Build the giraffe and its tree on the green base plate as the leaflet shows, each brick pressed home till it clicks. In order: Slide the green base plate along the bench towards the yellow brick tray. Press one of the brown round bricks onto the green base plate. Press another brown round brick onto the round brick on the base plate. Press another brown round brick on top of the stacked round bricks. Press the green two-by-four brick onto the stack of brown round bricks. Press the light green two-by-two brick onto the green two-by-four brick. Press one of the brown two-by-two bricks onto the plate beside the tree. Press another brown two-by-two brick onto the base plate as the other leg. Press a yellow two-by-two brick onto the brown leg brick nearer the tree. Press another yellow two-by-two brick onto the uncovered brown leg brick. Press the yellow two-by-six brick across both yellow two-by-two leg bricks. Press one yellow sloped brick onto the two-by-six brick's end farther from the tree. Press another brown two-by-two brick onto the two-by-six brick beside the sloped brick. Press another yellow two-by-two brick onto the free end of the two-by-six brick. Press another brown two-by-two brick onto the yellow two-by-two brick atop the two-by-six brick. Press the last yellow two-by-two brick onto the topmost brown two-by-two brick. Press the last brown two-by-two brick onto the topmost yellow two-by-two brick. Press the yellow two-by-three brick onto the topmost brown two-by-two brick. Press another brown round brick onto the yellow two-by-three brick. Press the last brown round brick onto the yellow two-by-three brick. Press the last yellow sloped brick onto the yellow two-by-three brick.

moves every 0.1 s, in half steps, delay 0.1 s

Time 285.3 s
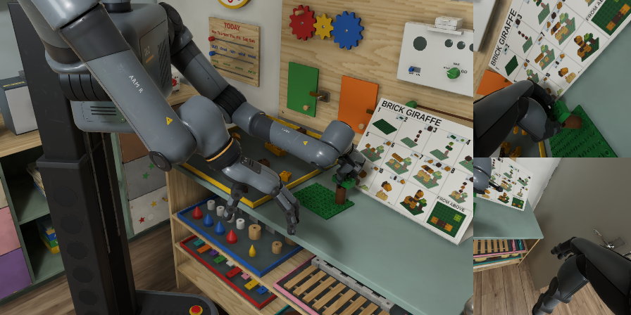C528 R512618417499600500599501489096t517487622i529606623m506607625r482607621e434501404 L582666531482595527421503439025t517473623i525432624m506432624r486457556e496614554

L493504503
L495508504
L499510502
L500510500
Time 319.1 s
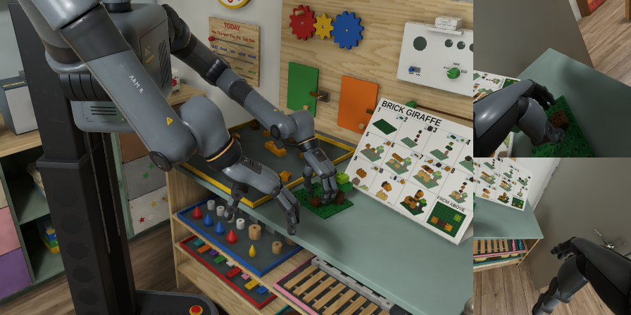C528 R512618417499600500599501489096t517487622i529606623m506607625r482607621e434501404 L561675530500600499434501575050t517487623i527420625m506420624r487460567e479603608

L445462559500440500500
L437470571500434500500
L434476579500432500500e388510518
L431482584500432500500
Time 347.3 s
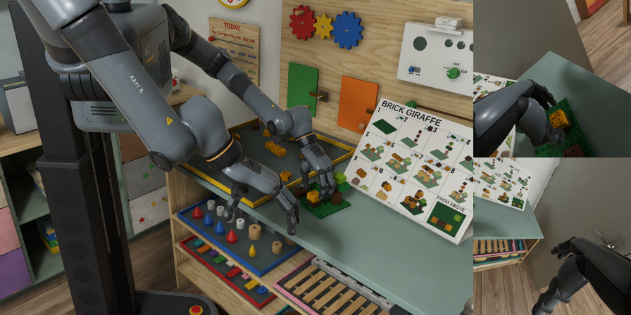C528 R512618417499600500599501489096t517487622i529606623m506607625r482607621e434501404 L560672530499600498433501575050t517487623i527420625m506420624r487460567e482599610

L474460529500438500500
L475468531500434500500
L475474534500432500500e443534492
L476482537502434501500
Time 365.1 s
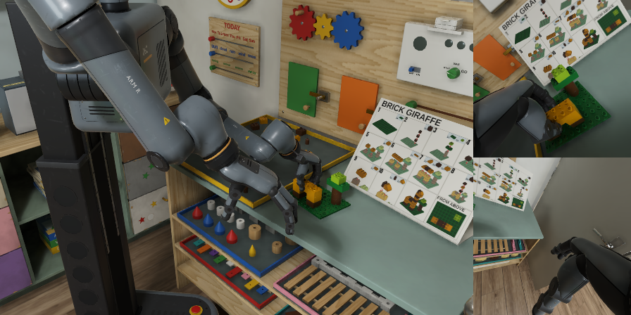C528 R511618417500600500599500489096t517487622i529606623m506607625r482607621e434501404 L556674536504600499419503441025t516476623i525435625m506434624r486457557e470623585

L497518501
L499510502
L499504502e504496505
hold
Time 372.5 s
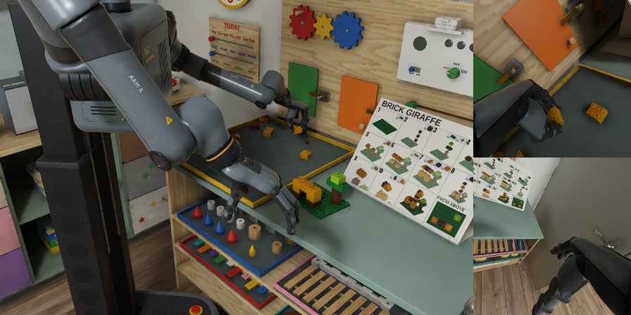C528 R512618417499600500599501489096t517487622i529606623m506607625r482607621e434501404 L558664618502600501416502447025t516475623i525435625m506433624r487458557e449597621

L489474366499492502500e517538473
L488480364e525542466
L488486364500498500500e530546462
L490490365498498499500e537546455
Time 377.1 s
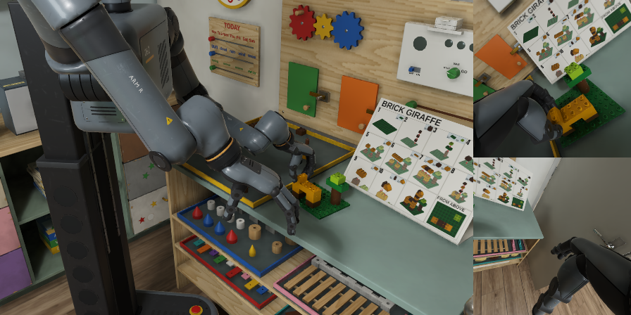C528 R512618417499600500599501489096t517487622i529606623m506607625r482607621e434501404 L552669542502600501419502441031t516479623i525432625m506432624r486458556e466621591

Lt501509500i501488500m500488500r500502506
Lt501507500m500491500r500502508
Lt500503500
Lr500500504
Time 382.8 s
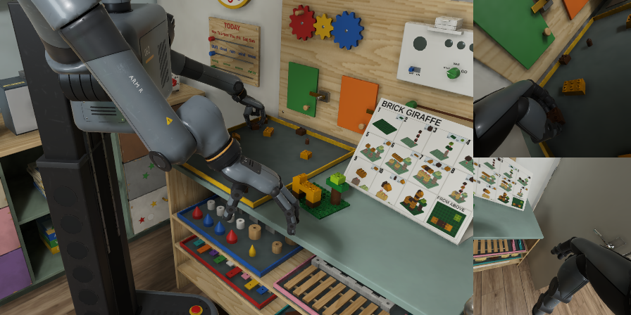C528 R512618417499600500599501489096t517487622i529606623m506607625r482607621e434501404 L521683673501600500404501470025t516475623i525434625m506434624r487460562e433593622

Lm500520491r500500497
L500498500
L500484500i498523491r500499497
L501464498
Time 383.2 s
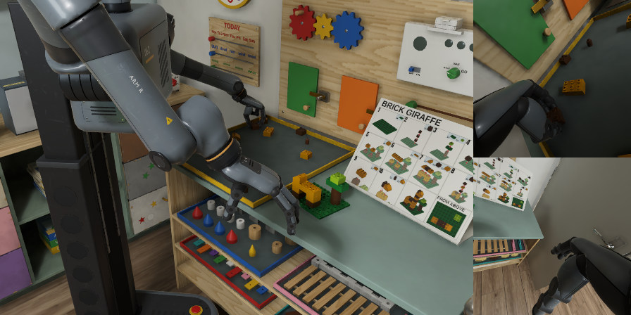C528 R512618417499600500599501489096t517487622i529606623m506607625r482607621e434501404 L521681674501600500404501470025t516475623i525434625m506433624r487459559e433592622

L505444484500496500500
L513432465500494500500r500499499
L528434432498488499500
L542444403498484499500
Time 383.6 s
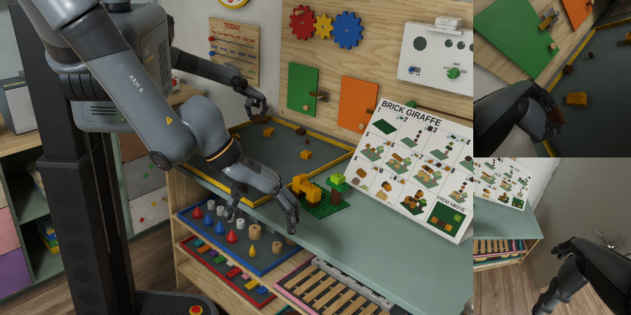C528 R512618417499600500599501489096t517487622i529606623m506607625r482607621e434501404 L524668666501600500406501466025t516475623i525434625m506433624r487458557e426588622

L548458386500480500500
L552468379498478499500
L550474375498480499500
L547476376498484499500
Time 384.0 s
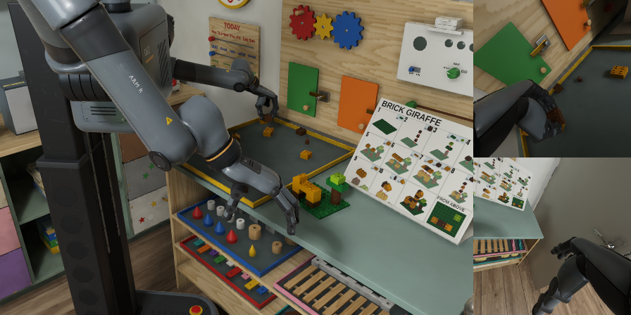C528 R512618417499600500599501489096t517487622i529606623m506607625r482607621e434501404 L535661640501600500412501452025t516475623i525434625m506433624r487458557e424600614

L544480374500486500500
L540482373499488502500e536542474
L536484371497492501500e541538474
L533486369498494499500e545538472
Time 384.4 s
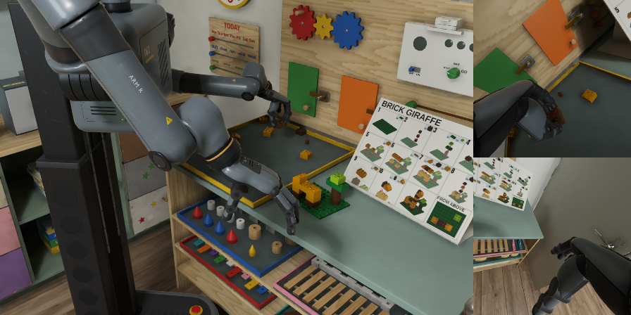C528 R512618417499600500599501489096t517487622i529606623m506607625r482607621e434501404 L543656613501600499417501444025t516475623i525434625m506433624r487458557e432610608

L528488368
L526488369
L526490369
L526492369497498501500
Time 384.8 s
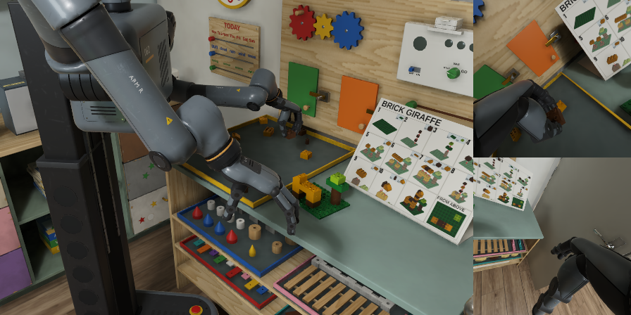C528 R512618417499600500599501489096t517487622i529606623m506607625r482607621e434501404 L549654585502600500418501443025t516475623i525434625m506433624r487458557e443618600

L524494368e566532450
L522498367e565526447
L521502368e564524439
L519506372e558522433
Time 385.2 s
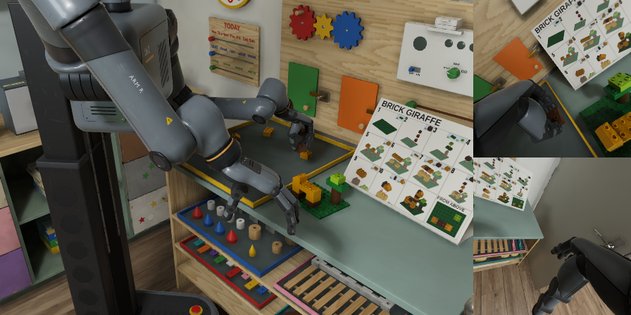C528 R512618417499600500599501489096t517487622i529606623m506607625r482607621e434501404 L554653556502600499419501442025t516475623i525434625m506433624r487458557e457624588

L515516386e548516438
L511526407498502499500
L508538441
L504546469
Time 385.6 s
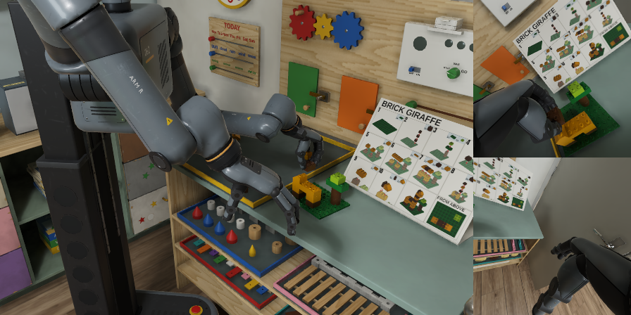C528 R512618417499600500599501489096t517487622i529606623m506607625r482607621e434501404 L557659536503600499418501442025t516475623i525434625m506433624r487458557e464627576

L500540488
L499526497
L500512500
hold
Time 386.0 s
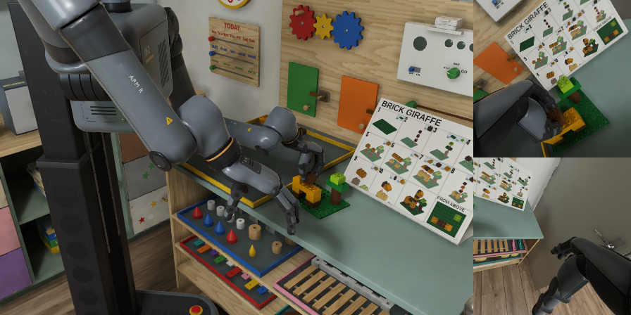C528 R512618417499600500599501489096t517487622i529606623m506607625r482607621e434501404 L557665534503600498418501442025t516475623i525434625m506433624r487458557e464627575

hold
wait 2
L495502504
L491504506
L494506506
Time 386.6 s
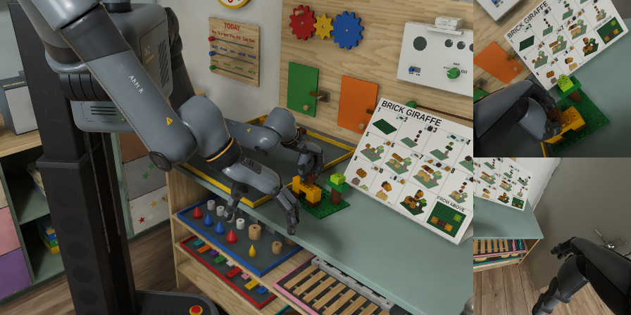C528 R512618417499600500599501489096t517487622i529606623m506607625r482607621e434501404 L556665535503600498418501442025t516475623i525434625m506433624r487458557e463628576

L498508503
L499512502
L500512500
L498514499
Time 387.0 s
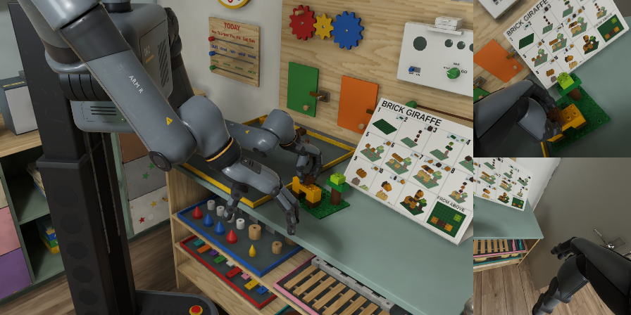C528 R512618417499600500599501489096t517487622i529606623m506607625r482607621e434501404 L556667535503600498418501442025t516475623i525434625m506434624r487458557e462628576

L498514499
L497520501
L497526501
L497530501
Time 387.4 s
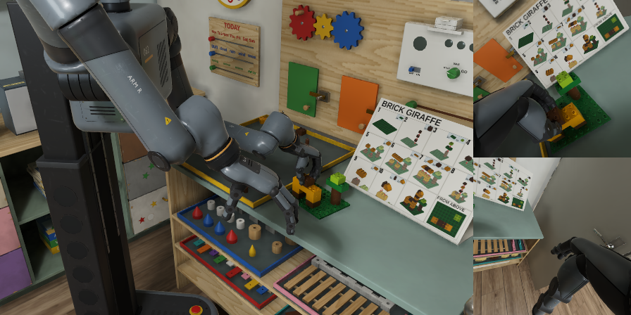C528 R512618417499600500599501489096t517487622i529606623m506607625r482607621e434501404 L556668535504600498418502442025t516475623i525434625m506434624r487458557e462628576

L497532501
L497532501
hold
L497524501
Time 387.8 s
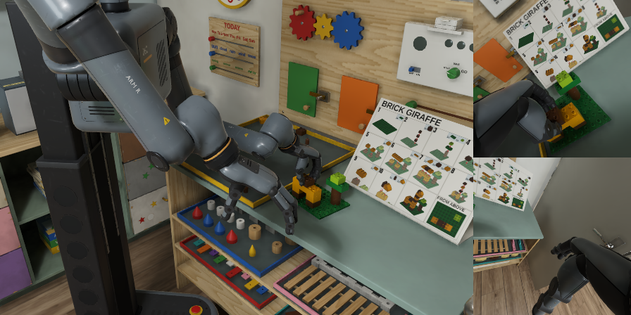C528 R511618417500600500599500489096t517487622i529606623m506607625r482607621e434501404 L556669535504600498418503442025t516476623i525435624m506434624r487458557e462628576

L497518501
L497512501e502498504
L498506499e505498503
L498504499
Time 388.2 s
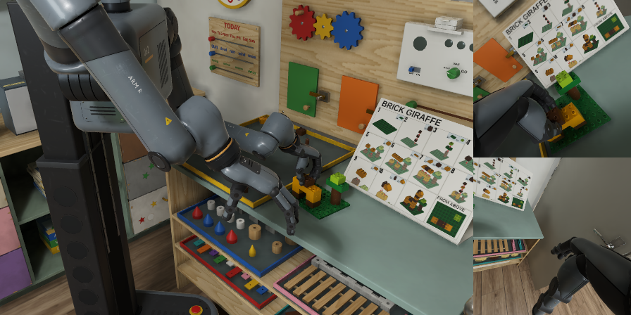C528 R512618417499600500599501489096t517487622i529606623m506607625r482607621e434501404 L556668535503600498418502442025t516476623i525435625m506434624r487458557e462628577

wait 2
L498502499t504470490i499516495m500514495
Lt501491498i500505499m500504499
L500500500t500501500i500499500m500499500
Lt500501500i500499500m500499500
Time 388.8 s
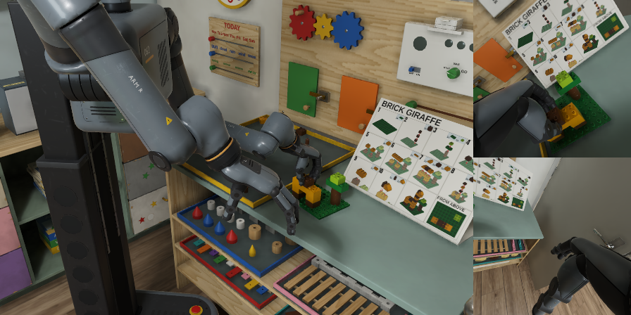C528 R512618417499600500599501489096t517487622i529606623m506607625r482607621e434501404 L556668535503600498418501442027t516477623i525434625m506434624r487458557e462628577

Lt500501500i500498500m500498500
Lt500501500i500498500m500498500
Lt500505500i501493500m500494500r500501502
Lt501510500i501488500m500488500r500501505
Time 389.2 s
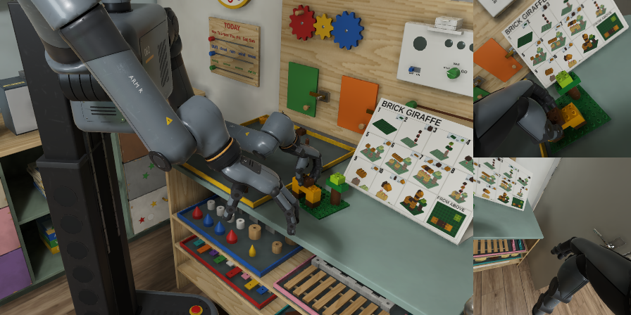C528 R512618417499600500599501489096t517487622i529606623m506607625r482607621e434501404 L556668535503600498418501442033t516480623i526431625m506430624r487458557e462628577

Lt501508500m500490500r500501505
Lt501504500r500501506
Lr500501505
hold
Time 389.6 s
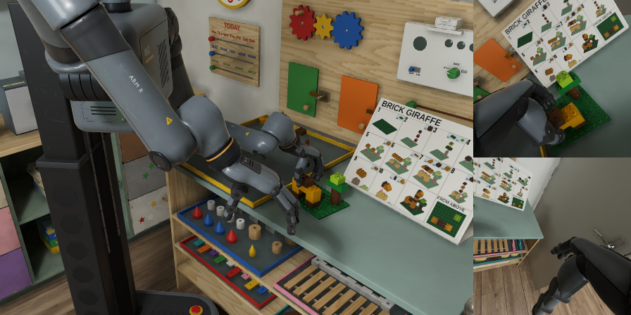C528 R512618417499600500599501489096t517487622i529606623m506607625r482607621e434501404 L556668535503600498418501442050t517487623i527420625m506420624r487460564e462628577

Lr500500502
hold
Lr500500501
hold
L499486502
L499470502
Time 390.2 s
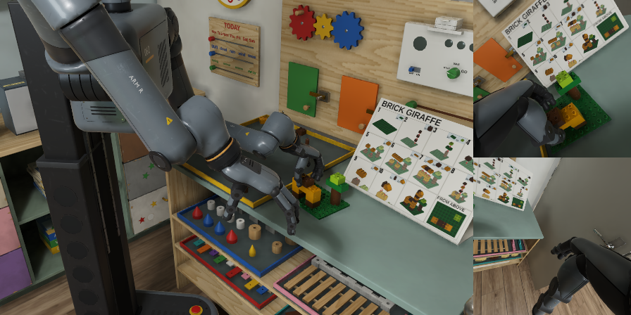C528 R512618417499600500599501489096t517487622i529606623m506607625r482607621e434501404 L556667535503600498418501442050t517487623i527420625m506420624r487460567e462627577

L502460516500498500500
L504454534
L509464568502498501500
L512482599e488486552
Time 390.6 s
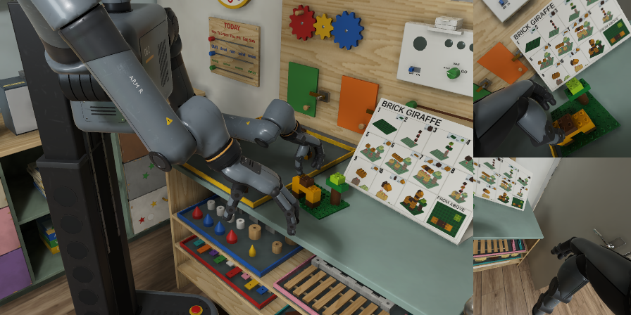C528 R512618417499600500599501489096t517487622i529606623m506607625r482607621e434501404 L557659543502600498419501441050t517487623i527420625m506420624r487460567e462627580

L513500620502502501500e476480566
L513512627502504501500e469476566
L513522627502504501500e470476557
L514526626502500501500e475476550
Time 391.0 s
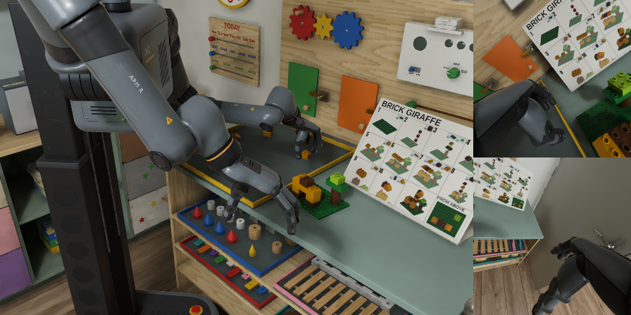C528 R512618417499600500599501489096t517487622i529606623m506607625r482607621e434501404 L559661569501600499418501443050t517487623i527420625m506420624r487460567e456622593

L516528625502490501500e486480536
L517530624502480501500e497486522
L519530610503472499500e511494509
L520530594501468498500
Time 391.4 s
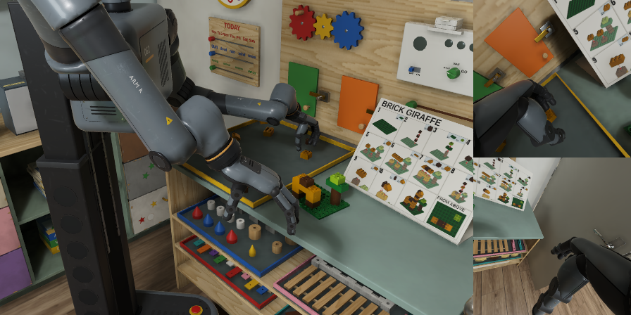C528 R512618417499600500599501489096t517487622i529606623m506607625r482607621e434501404 L563667595500600500426500433050t517487623i527420625m506420624r487460567e456619599

L516532570500472500500
L511536550502480501500
L506532528503488499500
L502524511
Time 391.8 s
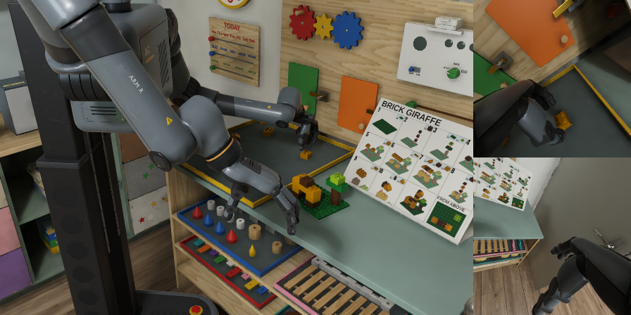C528 R512618417499600500599501489096t517487622i529606623m506607625r482607621e434501404 L566674607500600501437501422050t517487623i527420625m506420624r487460567e460619597

L502512501
L500504500
hold
hold
hold
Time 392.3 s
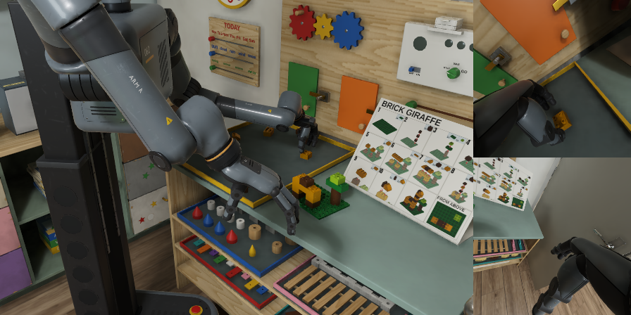C528 R512618417499600500599501489096t517487622i529606623m506607625r482607621e434501404 L566676607501600501437501422050t517487623i527420625m506420624r487460567e460620597

L500512500t500495500i500505500m500504500
L501524498498498499500m500505500
L499528497t500495500i499505500
L498526499t500496500i499506500m500505500
